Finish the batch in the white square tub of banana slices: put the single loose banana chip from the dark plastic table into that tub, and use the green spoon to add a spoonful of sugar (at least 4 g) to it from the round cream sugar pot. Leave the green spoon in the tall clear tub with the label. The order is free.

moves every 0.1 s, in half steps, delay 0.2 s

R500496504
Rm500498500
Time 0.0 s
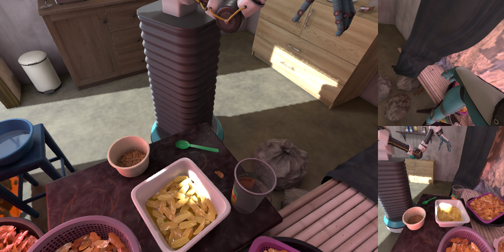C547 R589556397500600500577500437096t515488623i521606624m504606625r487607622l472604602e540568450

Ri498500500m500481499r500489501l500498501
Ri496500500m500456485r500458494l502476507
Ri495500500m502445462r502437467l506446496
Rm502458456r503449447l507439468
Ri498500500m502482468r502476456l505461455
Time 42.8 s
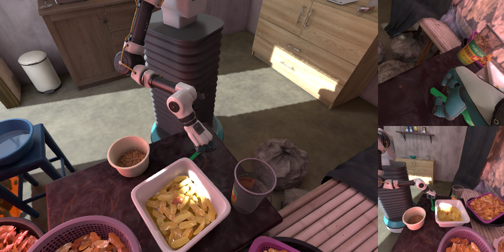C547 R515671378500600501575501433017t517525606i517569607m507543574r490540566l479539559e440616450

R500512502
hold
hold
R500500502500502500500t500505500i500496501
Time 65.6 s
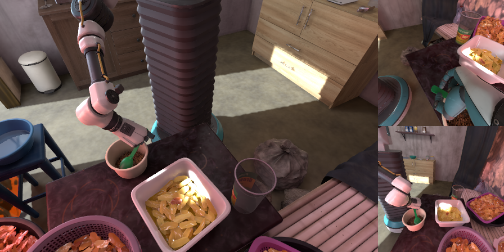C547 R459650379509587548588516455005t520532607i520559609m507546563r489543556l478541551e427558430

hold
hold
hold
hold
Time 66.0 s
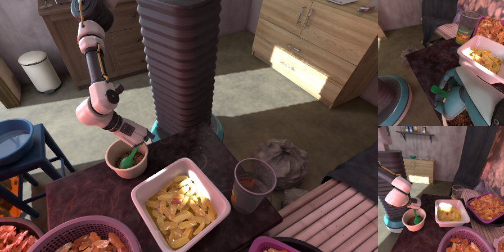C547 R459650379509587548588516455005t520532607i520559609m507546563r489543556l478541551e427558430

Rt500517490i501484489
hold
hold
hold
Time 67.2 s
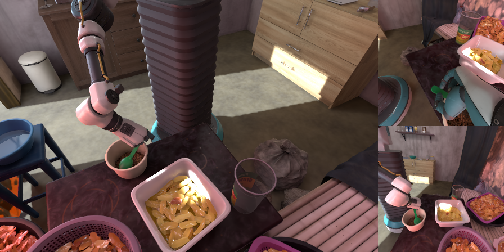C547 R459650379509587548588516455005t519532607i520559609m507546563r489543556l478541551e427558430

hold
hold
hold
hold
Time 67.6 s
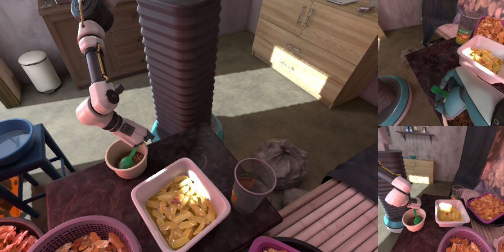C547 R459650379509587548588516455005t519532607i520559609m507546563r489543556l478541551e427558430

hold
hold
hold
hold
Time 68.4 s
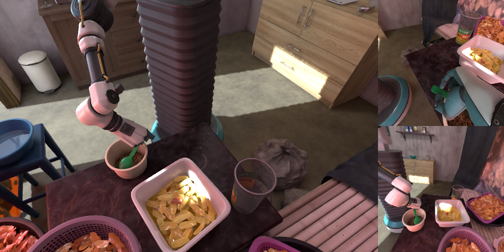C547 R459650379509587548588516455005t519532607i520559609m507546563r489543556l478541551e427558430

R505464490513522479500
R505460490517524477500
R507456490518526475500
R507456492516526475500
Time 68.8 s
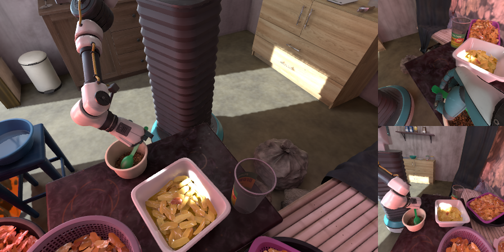C547 R460645378523582552584510447005t519532607i520559609m507546563r489543556l478541551e428557428

R507458492516526475500
R507460492516526475500
R511466491516528475500
R514472493516528475500
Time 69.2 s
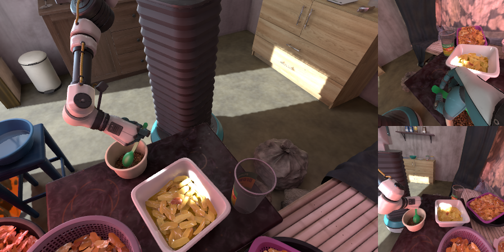C547 R462637375547569555574503433005t519532607i520559609m507546563r489543556l478541551e429556426

R518480493516528475500
R519488491515528477500
R516500493509526485500
R512512495504522494500
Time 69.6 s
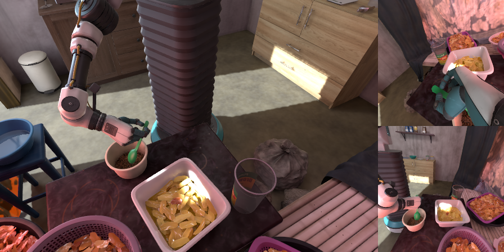C547 R465633372568553551560500420005t519532607i520559609m507546563r489543556l478541551e432557424

R504520496498518502500
R502522496494514506500
R500522498495510510500
R500522500495506512500e514504497
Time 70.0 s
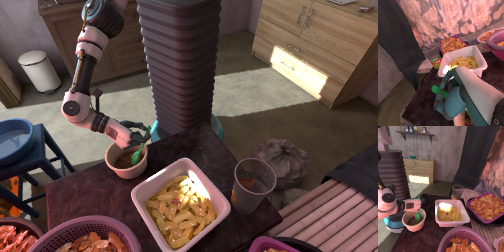C547 R466636369577549541548499412005t519532607i520559609m507546563r489543556l478541551e436560424

R498522504493498516500e525502488
R498518506491490519500e525498486
R499516510491486519500e513500491
R497512514491486517500e500504500
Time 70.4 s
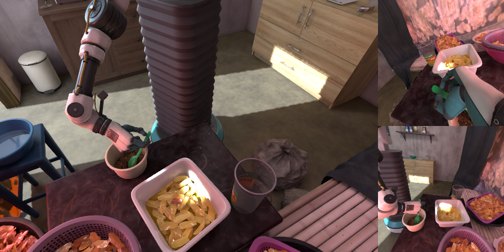C547 R465642368572558538547499412005t519532607i520559609m507546563r489543556l478541551e438561424

R493510516491486515500e494502504
R491506519491486513500e494502504
R491506519489486511500e494504504
R491506521489486509500e490502507
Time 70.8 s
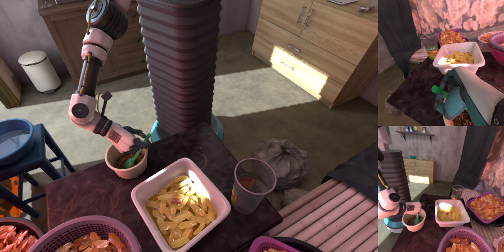C547 R463646370562567540555499417005t519532607i520559609m507546563r489543556l478541551e439561424

R493506520491486509500e487502509
R495504518492488507500e487502509
R499500512494492504500e494500504
hold
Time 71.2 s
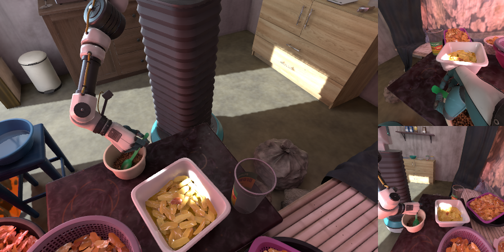C547 R461649373554574541563497423005t519532607i520559609m507546563r489543556l478541551e437562426

R502494506
hold
hold
hold
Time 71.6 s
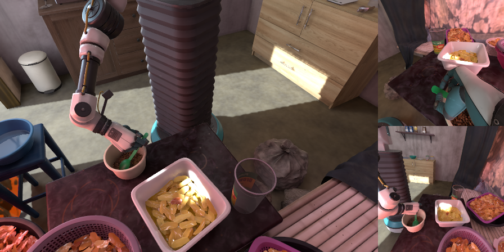C547 R460650374552575541565497424005t519532607i520559609m507546563r489543556l478541551e435562427

hold
hold
hold
hold
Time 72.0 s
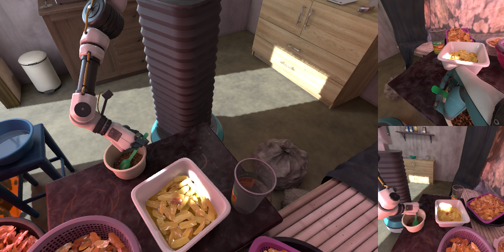C547 R460650374552575541565497424005t519532607i520559609m507546563r489543556l478541551e435562426

hold
hold
hold
hold
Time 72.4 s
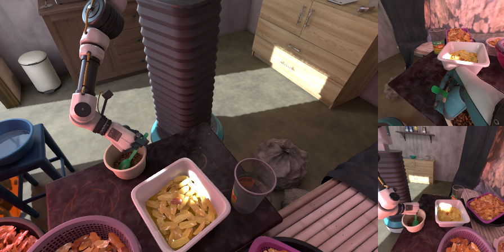C547 R460650374552575541565497424005t519532607i520559609m507546563r489543556l478541551e435562426

hold
hold
hold
hold
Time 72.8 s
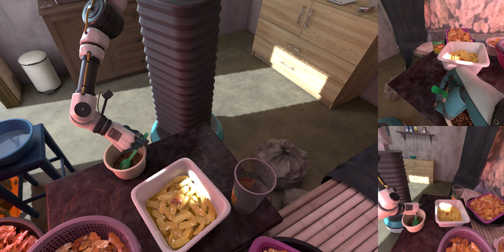C547 R460650374552575541565497424005t519532607i520559609m507546563r489543556l478541551e435562426

hold
hold
Rt501516491i502484488
hold
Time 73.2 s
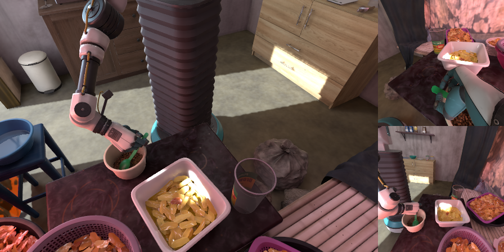C547 R460650374552575541565497424005t519532607i520559609m507546563r489543556l478541551e435562426

hold
R504494506
hold
hold
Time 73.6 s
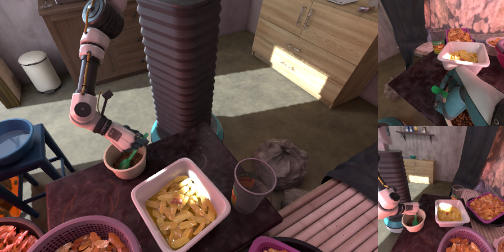C547 R460650374552575541565497424005t519532608i519559608m507546563r489543556l478541551e435562426

hold
hold
Rt501518490i502485491
hold
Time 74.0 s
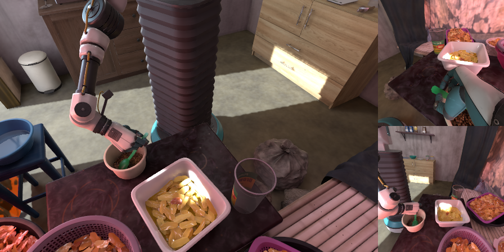C547 R460650374552575541565497424005t519531608i519558607m507546563r489543556l478541551e435562426

hold
hold
hold
Rt501519488i502487493
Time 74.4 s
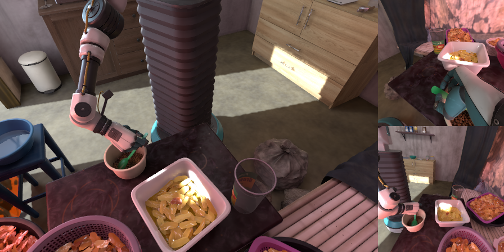C547 R460650374552575541565497424005t519531609i519557606m507546563r489543556l478541551e435562426

hold
hold
hold
hold
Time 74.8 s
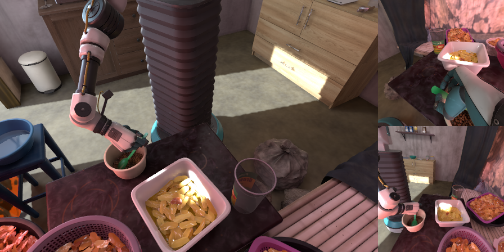C547 R460650374552575541565497424005t519531609i519557606m507546563r489543556l478541551e435562426

hold
hold
hold
hold
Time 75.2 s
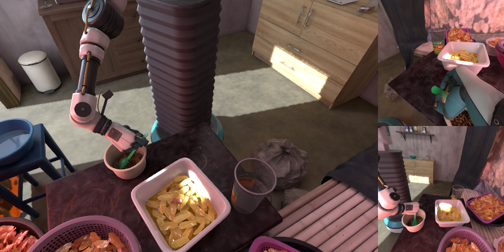C547 R460650374552575541565497424005t519531609i519557606m507546563r489543556l478541551e435562426

Rt501519487i502487494
hold
hold
hold
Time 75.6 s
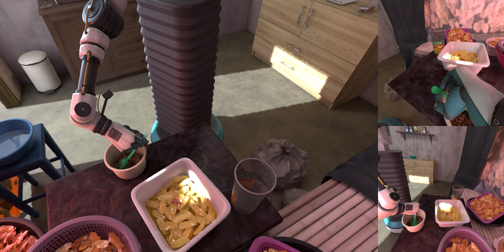C547 R460650374552575541565497424005t518531609i518558607m507546563r489543556l478541551e435562426

hold
Rt501517489i504484489
hold
hold
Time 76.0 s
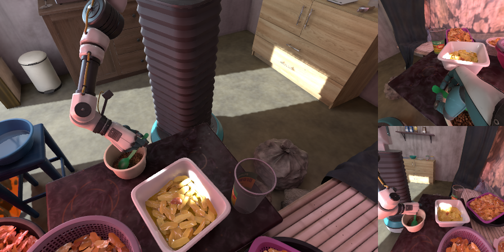C547 R460650374552575541565497424005t518533607i518559610m507546563r489543556l478541551e435562427

hold
hold
hold
hold
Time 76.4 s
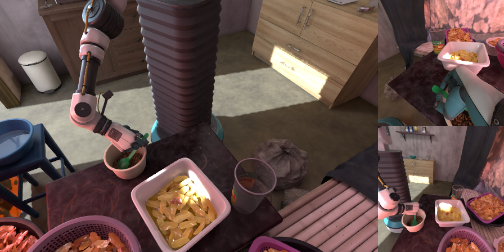C547 R460650374552575541565497424005t518533607i518559609m507546563r489543556l478541551e435562427

hold
hold
hold
hold
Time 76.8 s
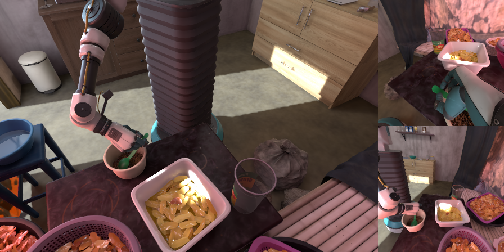C547 R460650374552575541565497424005t519533607i518559609m507546563r489543556l478541551e435562427

Rt500516490
hold
hold
hold
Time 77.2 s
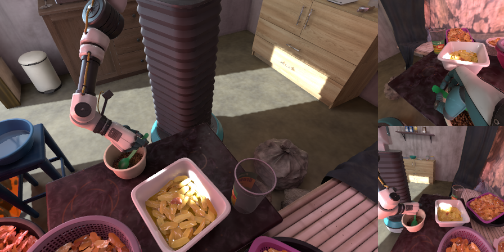C547 R460650374552575541565497424005t518533607i518559609m507546563r489543556l478541551e435562427

hold
hold
hold
hold
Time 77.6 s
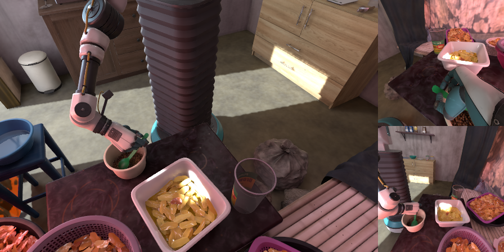C547 R460650374552575541565497424005t518533607i518559609m507546563r489543556l478541551e435562427

hold
hold
hold
hold
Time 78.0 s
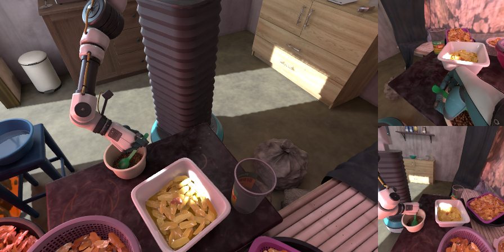C547 R460650374552575541565497424005t518533607i518559609m507546563r489543556l478541551e435562427

hold
hold
hold
hold
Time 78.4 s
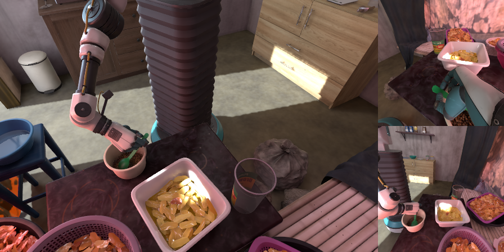C547 R460650374552575541565497424005t518533607i518559609m507546563r489543556l478541551e435562427

Rt500516491i504483488
hold
hold
hold
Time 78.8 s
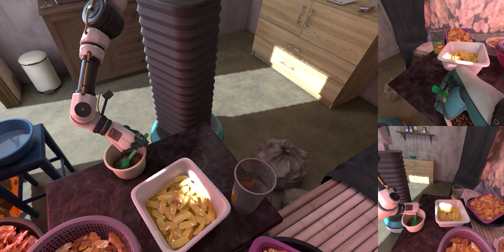C547 R460650374552575541565497424005t518533607i518559609m507546563r489543556l478541551e435562427

hold
hold
hold
hold
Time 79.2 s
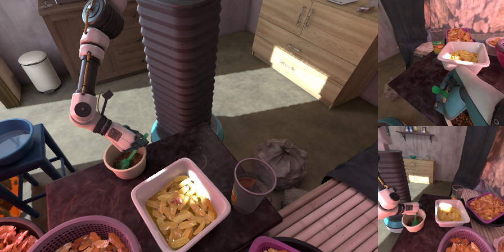C547 R460650374552575541565497424005t518532607i518559609m507546563r489543556l478541551e435562427

hold
hold
hold
hold
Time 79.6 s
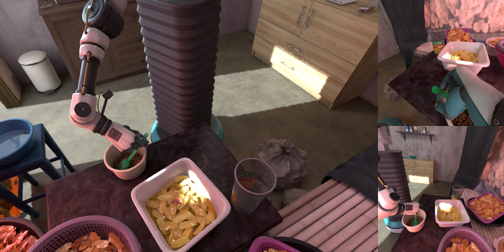C547 R460650374552575541565497424005t517532607i518559609m507546563r489543556l478541551e435562427

hold
hold
hold
hold
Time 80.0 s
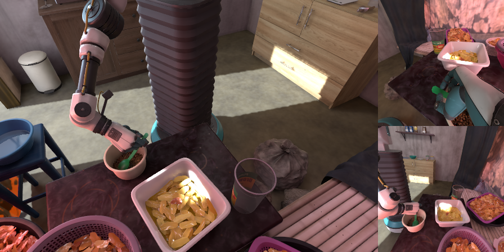C547 R460650374552575541565497424005t517532607i518559609m507546563r489543556l478541551e435562427

hold
hold
hold
hold
